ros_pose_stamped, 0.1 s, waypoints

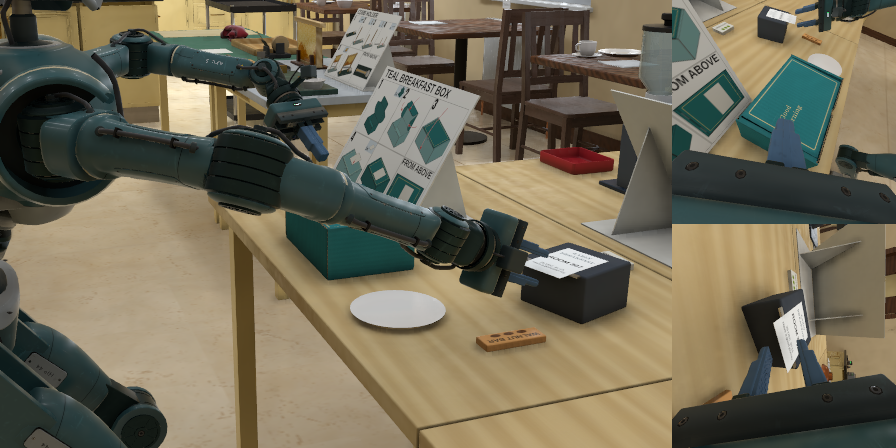R 687 -374 84, 88 25 -41, 40 12 91, 34. L 536 120 156, 25 -77 -58, -95 -30 -1, 0. Base. Camera -20 -1419 543, 34 89 -31, 93 -36 0
right_pose: {position: {x: 0.6866, y: -0.3738, z: 0.0845}, orientation: {x: 0.505, y: 0.672, z: 0.434, w: 0.326}}
right_gripper: {position: 0.0336}
left_pose: {position: {x: 0.5358, y: 0.1203, z: 0.1556}, orientation: {x: 0.716, y: -0.527, z: 0.371, w: 0.268}}
left_gripper: {position: 0.0000}
base: {forward: 0.0000, left: 0.0000, turn_left: 0.000}

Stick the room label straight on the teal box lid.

right_pose: {position: {x: 0.6970, y: -0.3704, z: 0.0840}, orientation: {x: 0.506, y: 0.670, z: 0.435, w: 0.325}}
left_pose: {position: {x: 0.5357, y: 0.1195, z: 0.1553}, orientation: {x: 0.716, y: -0.527, z: 0.371, w: 0.268}}
base: {forward: 0.0002, left: 0.0000, turn_left: 0.000}
